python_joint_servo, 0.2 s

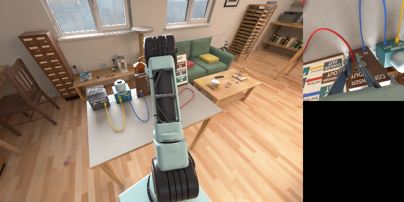R joints 23 43 -8 73 15 49 -29, 640 -291 185, 28 -4 -96, 13 99 0, 16. Torso joints 363. Base. Camera -9 92 704, 62 -38 -69, -52 -85 0
arm.servo_j([0.403, 0.759, -0.142, 1.271, 0.262, 0.863, -0.508])
arm.gripper.move(0.016)
torso.move(0.363)
base.move(0.000, 0.000, 0.000)

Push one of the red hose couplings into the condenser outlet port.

arm.servo_j([0.404, 0.800, -0.147, 1.198, 0.262, 0.889, -0.487])
arm.gripper.move(0.000)
